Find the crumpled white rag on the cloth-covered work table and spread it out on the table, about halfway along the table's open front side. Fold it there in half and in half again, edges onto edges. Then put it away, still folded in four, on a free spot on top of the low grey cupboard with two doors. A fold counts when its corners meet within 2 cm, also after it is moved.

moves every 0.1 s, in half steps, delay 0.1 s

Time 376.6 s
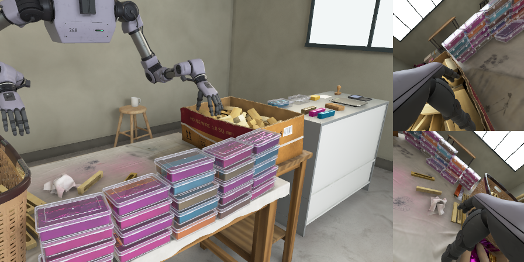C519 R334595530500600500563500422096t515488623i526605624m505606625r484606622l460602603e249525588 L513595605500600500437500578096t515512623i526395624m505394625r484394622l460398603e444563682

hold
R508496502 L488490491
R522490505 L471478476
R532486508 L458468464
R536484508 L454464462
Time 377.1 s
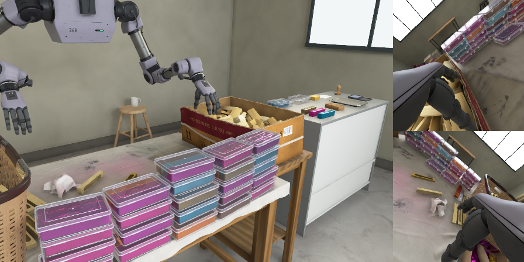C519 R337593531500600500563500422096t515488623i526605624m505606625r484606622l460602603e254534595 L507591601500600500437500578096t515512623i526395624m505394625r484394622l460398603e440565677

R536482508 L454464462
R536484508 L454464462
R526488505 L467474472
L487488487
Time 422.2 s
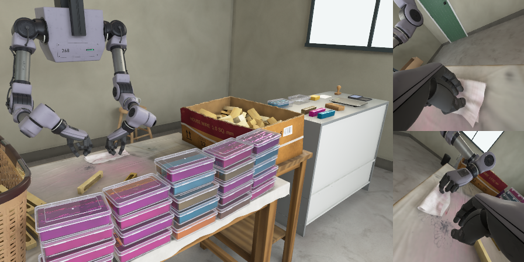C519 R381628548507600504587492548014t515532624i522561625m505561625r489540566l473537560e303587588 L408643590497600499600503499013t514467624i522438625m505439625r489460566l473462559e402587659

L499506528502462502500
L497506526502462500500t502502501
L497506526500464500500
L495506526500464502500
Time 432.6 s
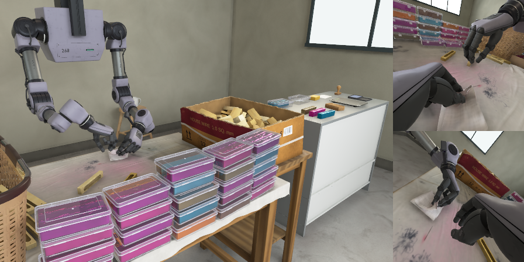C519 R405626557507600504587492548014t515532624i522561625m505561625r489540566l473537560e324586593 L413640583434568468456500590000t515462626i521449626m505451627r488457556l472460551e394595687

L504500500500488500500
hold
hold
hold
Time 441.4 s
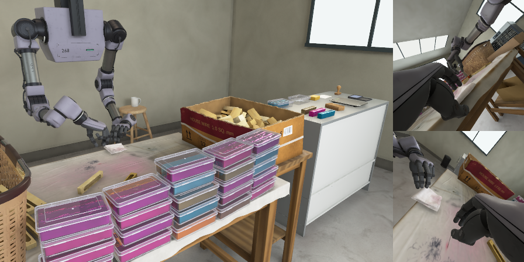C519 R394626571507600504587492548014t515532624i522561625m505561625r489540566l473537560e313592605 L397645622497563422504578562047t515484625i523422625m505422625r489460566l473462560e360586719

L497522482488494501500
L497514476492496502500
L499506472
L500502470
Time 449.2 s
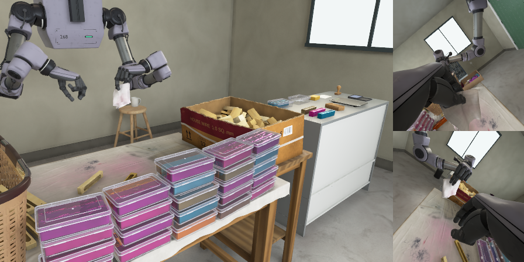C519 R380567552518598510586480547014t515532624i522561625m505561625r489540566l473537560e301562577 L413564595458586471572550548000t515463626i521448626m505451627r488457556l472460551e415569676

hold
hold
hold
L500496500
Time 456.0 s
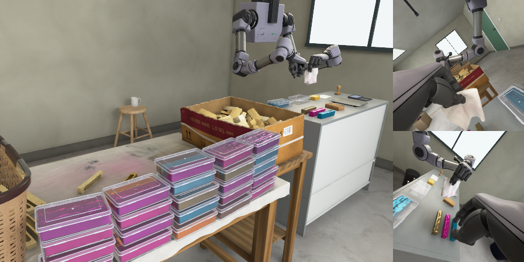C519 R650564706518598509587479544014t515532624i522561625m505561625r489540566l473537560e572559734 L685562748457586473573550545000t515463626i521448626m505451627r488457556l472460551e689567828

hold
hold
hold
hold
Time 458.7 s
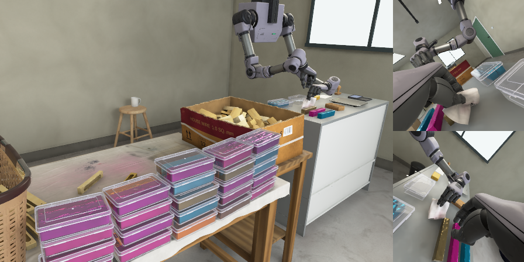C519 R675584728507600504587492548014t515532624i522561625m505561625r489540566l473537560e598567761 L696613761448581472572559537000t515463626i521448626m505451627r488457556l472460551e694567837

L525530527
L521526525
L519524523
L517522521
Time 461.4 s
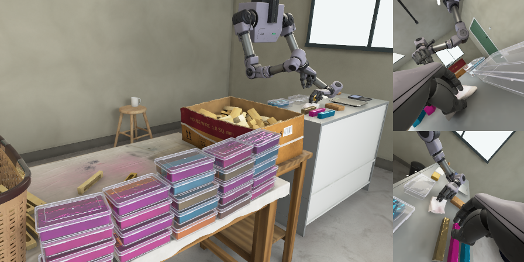C519 R675584728507600504587492548014t515532624i522561625m505561625r489540566l473537560e598567761 L708620771448581473572558537022t514473625i522436625m505436625r489460566l473462559e702564839

L546450508509490484500t500498499
L546438504511488483500t501497499
L548426500515486479500
L550418499517486475500
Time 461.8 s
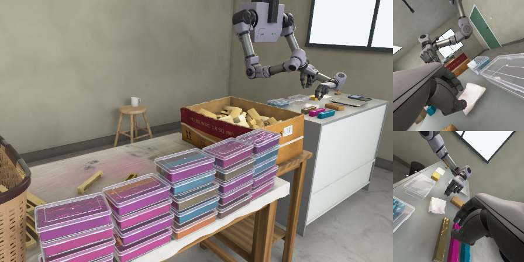C519 R675584728507600504587492548014t515532624i522561625m505561625r489540566l473537560e598567761 L718607773462589477576545548020t515471624i522436625m505436625r489460566l473462559e705562848

L550412495520484471500
L552412495520482471500
L540432496513486479500
L520468499507494490500
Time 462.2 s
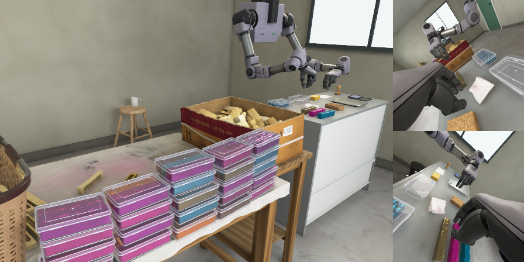C519 R675584728507600504587491548014t515532624i522561625m505561625r489540566l473537560e598567761 L729590772483597486576522561019t515471624i522436625m505436625r489460566l473462559e712557853

L502494500
hold
hold
hold
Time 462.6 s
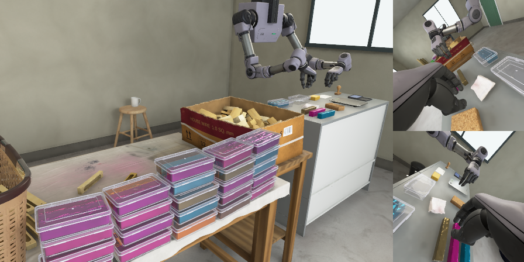C519 R675584728507600504587492548014t515532624i522561625m505561625r489540566l473537560e598567761 L730589772484598486576521561019t515471624i522436625m505436625r489460566l473462559e713557853

hold
hold
hold
hold
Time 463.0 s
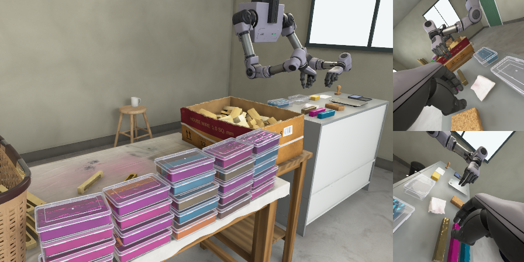C519 R675584728507600504587492548014t515532624i522561625m505561625r489540566l473537560e598567761 L730589772484598486576521561019t515471624i522436625m505436625r489460566l473462559e713557853

hold
hold
hold
hold
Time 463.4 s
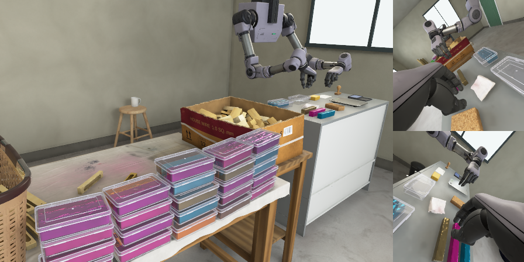C519 R675584728507600504587492548014t515532624i522561625m505561625r489540566l473537560e598567761 L730589772484598486576521561019t515471624i522436625m505436625r489460566l473462559e713557853

done
